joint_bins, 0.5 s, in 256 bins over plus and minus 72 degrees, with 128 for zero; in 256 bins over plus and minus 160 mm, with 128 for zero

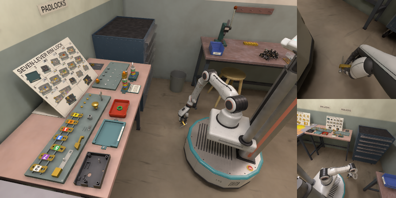R joints 53 80 85 36 43 -134, 373 -275 72, -33 13 -94, 82 53 -21, 0, tips 19 67 174, 23 96 177, 9 64 89, -15 61 80, -31 59 73. Torso joints 117. Base. Camera 367 1014 1443, 26 -72 -65, -93 -36 3

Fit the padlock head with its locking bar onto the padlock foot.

126 123 130 122 130 132 0 127 128 128 128 128 128 128 128 128 128 128 128 128 128 128 128 128 128 128
